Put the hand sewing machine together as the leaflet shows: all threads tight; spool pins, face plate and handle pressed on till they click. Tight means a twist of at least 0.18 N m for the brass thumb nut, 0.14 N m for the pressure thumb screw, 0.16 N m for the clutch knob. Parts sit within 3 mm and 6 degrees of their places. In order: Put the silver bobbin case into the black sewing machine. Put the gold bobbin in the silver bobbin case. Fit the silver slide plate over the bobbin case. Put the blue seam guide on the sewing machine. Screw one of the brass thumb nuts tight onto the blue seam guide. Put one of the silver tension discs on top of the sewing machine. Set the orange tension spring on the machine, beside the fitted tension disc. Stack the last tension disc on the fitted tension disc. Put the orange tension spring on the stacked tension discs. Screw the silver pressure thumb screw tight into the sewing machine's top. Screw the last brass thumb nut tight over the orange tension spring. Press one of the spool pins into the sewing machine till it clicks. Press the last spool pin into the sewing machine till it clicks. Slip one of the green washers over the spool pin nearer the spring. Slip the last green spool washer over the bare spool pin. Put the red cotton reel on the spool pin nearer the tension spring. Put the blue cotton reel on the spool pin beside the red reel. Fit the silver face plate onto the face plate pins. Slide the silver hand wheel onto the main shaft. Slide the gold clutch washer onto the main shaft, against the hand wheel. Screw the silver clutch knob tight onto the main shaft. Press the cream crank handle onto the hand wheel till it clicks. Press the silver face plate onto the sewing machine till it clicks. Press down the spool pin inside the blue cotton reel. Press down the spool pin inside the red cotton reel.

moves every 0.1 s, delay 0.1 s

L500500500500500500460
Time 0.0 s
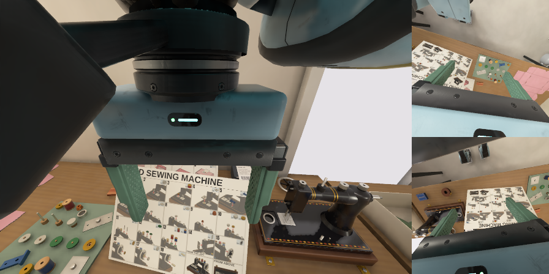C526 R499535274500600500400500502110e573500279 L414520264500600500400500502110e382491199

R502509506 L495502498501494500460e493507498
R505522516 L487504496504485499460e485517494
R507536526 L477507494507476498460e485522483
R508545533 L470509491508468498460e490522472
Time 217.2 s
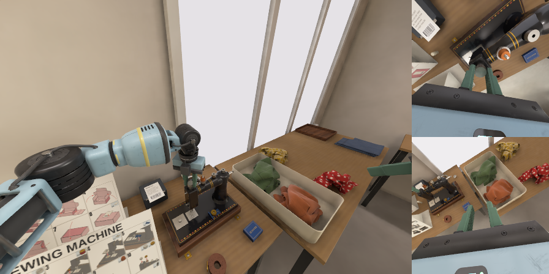C526 R605555314485573566597500522030e648553220 L487605351499600500593501463025e423551308

L501500500500554500500
L501500500500554500500
L501500500500555500500
L501500500500554500500
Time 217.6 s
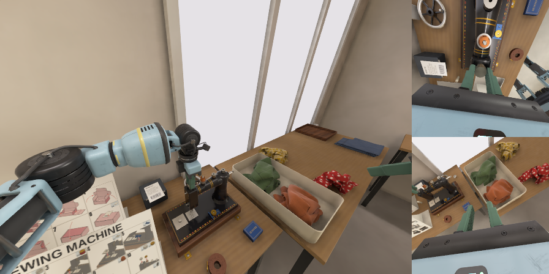C526 R605555314485573566597500522030e648553220 L487605351499600500536501407025e423551307

L501500500500554500500
L501500500500554500500
L501500500500554500500
L501500499500554500500e500497500
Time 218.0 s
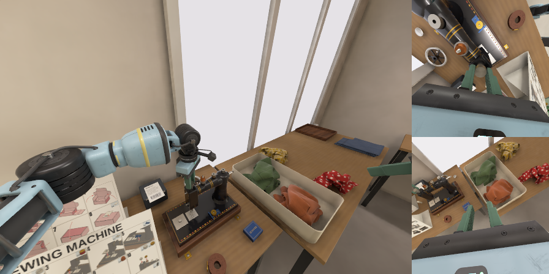C526 R605555314485573566597500522030e648553220 L487605351499600500447500415025e423552308

L501500499500554500500
L501500499500554500500
L500500499500554500500
L500500499500555500500
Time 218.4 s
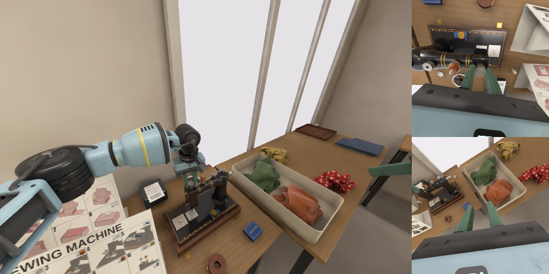C526 R605555314485573566597500522030e648553220 L487605351499600500402499481025e423551307

L500500499500554500500
L500500499500554500500
L500500500500550500510
L500500500500532500507
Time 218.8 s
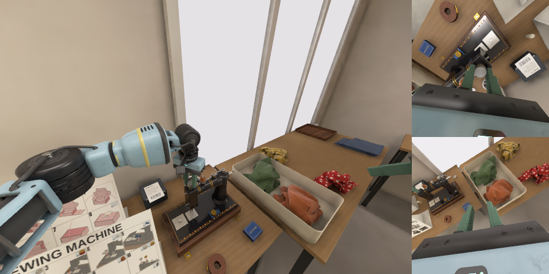C526 R605555314485573566597500522030e648553220 L487605351499600500419499559025e423552307

hold
hold
L500500500500496500500
L500500500500477500500
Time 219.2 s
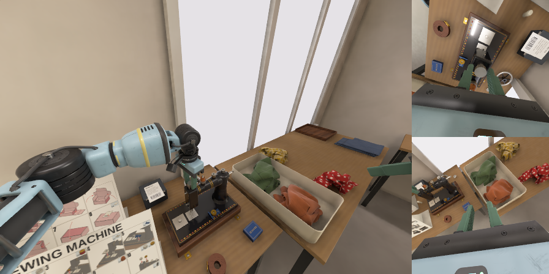C526 R605555314485573566597500522030e648553220 L487605351499600500431499573032e423552307

L500500500500457500500
L500500500500448500500
L500500499500446500500
L500500499500446500500
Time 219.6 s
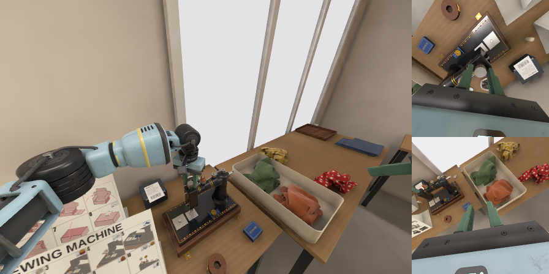C526 R605555314485573566597500522030e648553220 L487605351499600500401499516032e423552307

L500500500500446500500e500496500
L500500501500446500500
L501500501500446500500
L500500500500446500500
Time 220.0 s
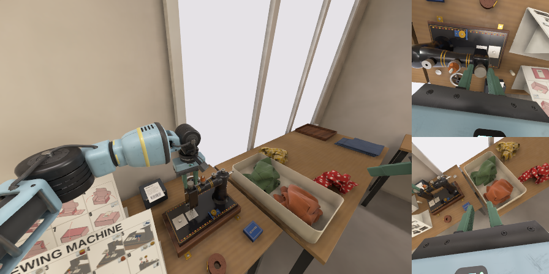C526 R605555314485573566597500522030e648553220 L487605351499600500421499439032e424551308

L500500499500446500500
L500500500500447500500
L500500500500447500500
L500500500500446500500
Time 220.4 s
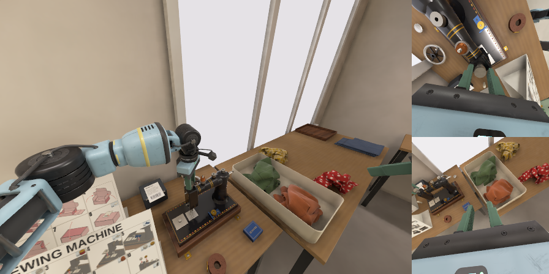C526 R605555314485573566597500522030e648553220 L487605351499600500491500400032e424551308

L500500500500446500500
L500500500500446500500
L500500500500447500500
L500500501500446500500
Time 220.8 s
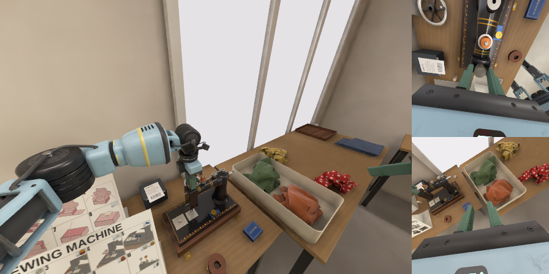C526 R605555314485573566597500522030e648553220 L487605351499600500567500426032e423551307

L500500501500446500500
L500500500500446500500
L500500500500447501500
L500500500500447501500e501496500
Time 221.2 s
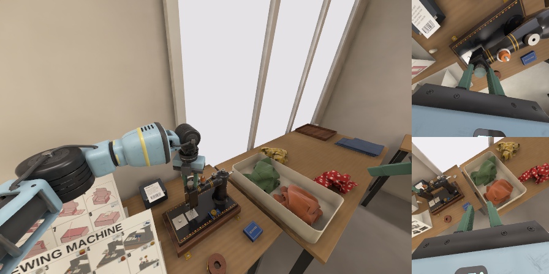C526 R605555314485573566597500522030e648553220 L487605351500600500600500499032e424551308

L500500500500446500500
L500500500500446500500
L500500500500446500500
L500500500500446500500
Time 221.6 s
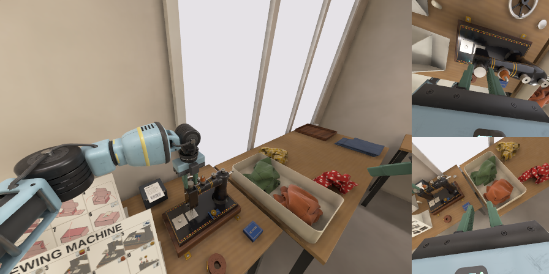C526 R605555314485573566597500522030e648553220 L487605351499600500569501572032e424550307

L500499500500446500500
L500499499500447500500
L500500499500450500488
L499500500500469500500
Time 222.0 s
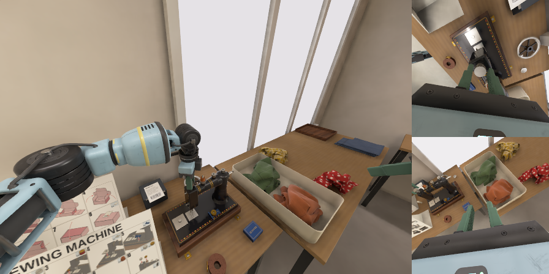C526 R605555314485573566597500522030e648553220 L487605351499600500495500600032e423550307

L500500500500489500500
hold
hold
L500500500500501500494
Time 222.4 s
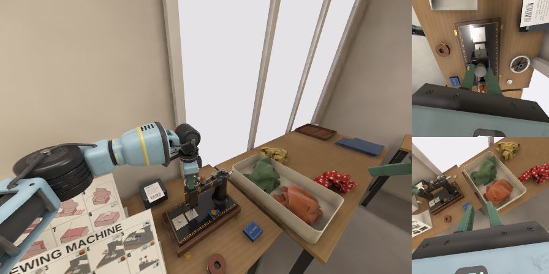C526 R605555314485573566597500522030e648553220 L487605351499600500476499597025e423550307

hold
hold
L500500500500523500500
L500500500500546500500
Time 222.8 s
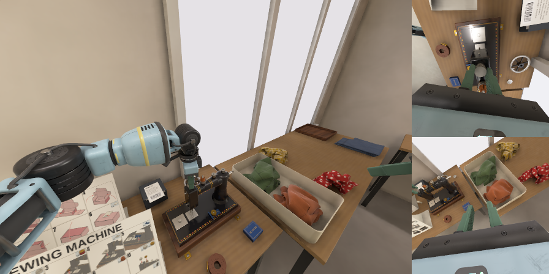C526 R605555314485573566597500522030e648553220 L487605351499600500481499598025e423550307

L500500500500553500500
L499500500500554500500
L499500500500553500500
L500500500500553500500
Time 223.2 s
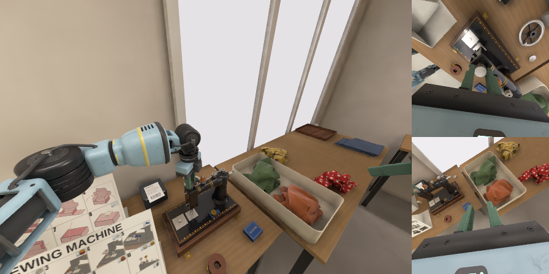C526 R605555314485573566597500522030e648553220 L487605351500600500558500581025e423550307

L500500500499554500500
L500500500499554500500
L500500500500554500500e501497500
L500500500500554500500
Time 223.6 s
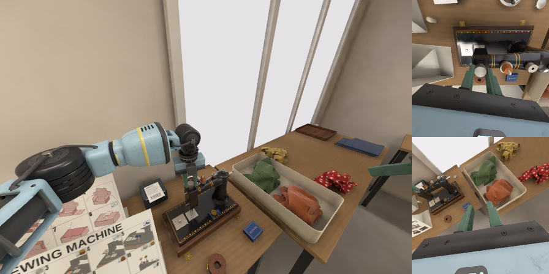C526 R605555314485573566597500522030e648553220 L487605351499600499599501513025e423550307

L500500500500554500500
L500500500500554500500
L500500500500554500500
L500500500500554500500
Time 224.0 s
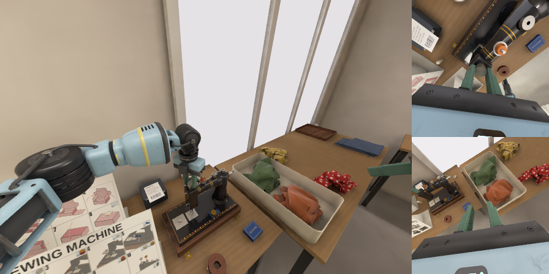C526 R605555314485573566597500522030e648553220 L487605351499600500577501436025e423551307

L500500500499554500500
L501500500499554500500
L501500500500553500500
L501500500499554500500
